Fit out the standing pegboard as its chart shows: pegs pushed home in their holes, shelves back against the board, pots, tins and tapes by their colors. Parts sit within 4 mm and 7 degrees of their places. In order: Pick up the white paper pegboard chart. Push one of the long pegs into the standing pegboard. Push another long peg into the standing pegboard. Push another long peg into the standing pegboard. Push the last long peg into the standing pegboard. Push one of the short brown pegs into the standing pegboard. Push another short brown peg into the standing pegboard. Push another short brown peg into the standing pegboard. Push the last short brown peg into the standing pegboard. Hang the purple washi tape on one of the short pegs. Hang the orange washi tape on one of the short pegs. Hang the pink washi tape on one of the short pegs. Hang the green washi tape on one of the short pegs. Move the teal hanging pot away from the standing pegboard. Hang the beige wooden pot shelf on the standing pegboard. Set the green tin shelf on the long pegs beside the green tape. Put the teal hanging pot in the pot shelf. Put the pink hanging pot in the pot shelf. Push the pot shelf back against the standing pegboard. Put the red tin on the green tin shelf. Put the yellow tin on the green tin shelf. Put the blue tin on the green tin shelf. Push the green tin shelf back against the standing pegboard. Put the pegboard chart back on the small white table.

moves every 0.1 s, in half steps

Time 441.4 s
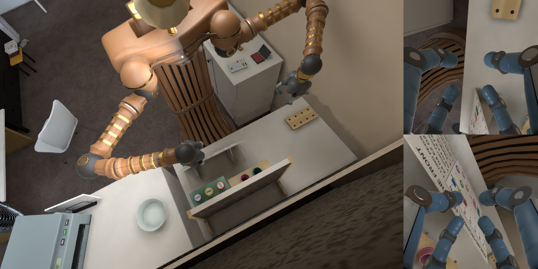C564 R445749338492594532573484566039t500471679i530500679m500530679r470500679e346686311 L579749417492598520597513478059t500540679i539500679m500461679r461500679e601674506

R409452502496538509500e404452561
R408452504496536509500
R407452506495536511500
R406454507495536511500
R410456509496536509500e422458585
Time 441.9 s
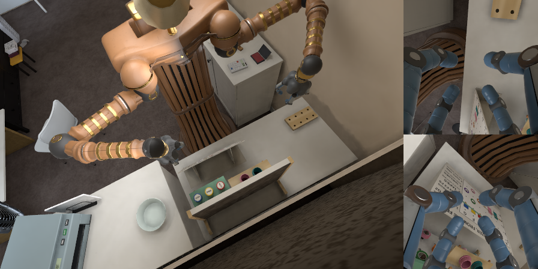C564 R420736339495596529593493537039t500471679i530500679m500530679r470500679e320675331 L579749417492598520597513478059t500540679i539500679m500461679r461500679e601674506

R426470511496530509500
R447486513497522507500 L499498502
R473496508499512504500
R490500503
hold
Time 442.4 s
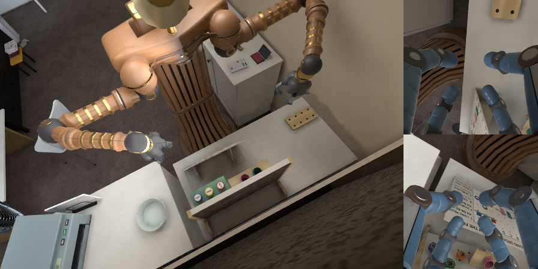C564 R408732341497596527598498520039t500471679i530500679m500530679r470500679e309670344 L579749417492598520597513478059t500540679i539500679m500461679r461500679e601674506

hold
hold
hold
R496498505
R496498505
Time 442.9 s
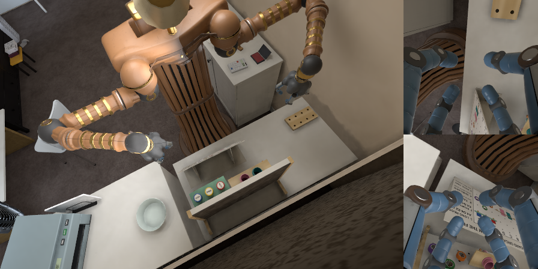C564 R408732341496596528598498520039t500471679i530500679m500530679r470500679e309670344 L579749417492598520597513478059t500540679i539500679m500461679r461500679e601674506

hold
hold
hold
hold
hold
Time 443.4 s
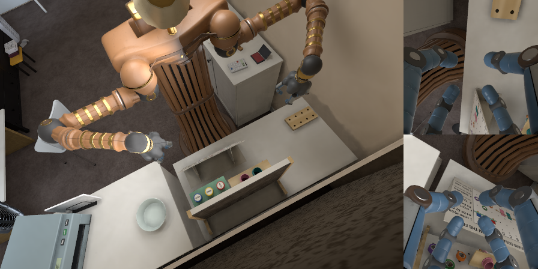C564 R408732341496596528598498520039t500471679i530500679m500530679r470500679e309670345 L579749417492598520597513478059t500540679i539500679m500461679r461500679e601674506

hold
hold
hold
hold
hold
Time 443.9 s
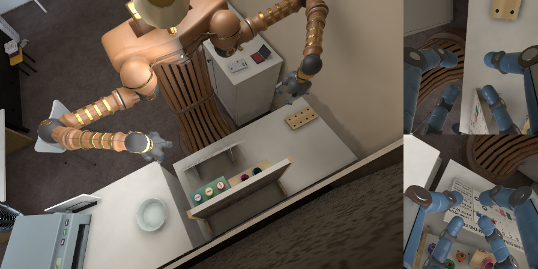C564 R408732341496596528598498520039t500471679i530500679m500530679r470500679e309670345 L579749417492598520597513478059t500540679i539500679m500461679r461500679e601674506

done
